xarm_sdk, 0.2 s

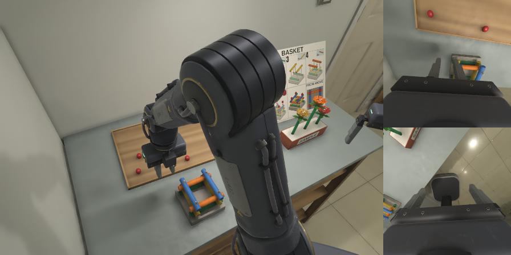R 442 -58 1049, 0 0 -100, 0 -100 0, 110. L 247 488 944, -1 1 -100, 69 -72 -1, 31. Base. Camera -128 320 1557, 67 17 -72, 28 -96 4
right.set_servo_cartesian([441.9, -58.1, 1048.9, 179.9, 0.1, 0.0])
right.set_gripper_position(850)
left.set_servo_cartesian([246.9, 488.3, 943.6, -179.3, 0.4, 43.7])
left.set_gripper_position(241)
base.move(0.0, 0.0, 0.0)

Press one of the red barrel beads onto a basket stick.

right.set_servo_cartesian([441.8, -58.1, 1048.9, 180.0, 0.1, 0.0])
left.set_servo_cartesian([261.4, 536.3, 930.2, -179.7, -0.1, 43.8])
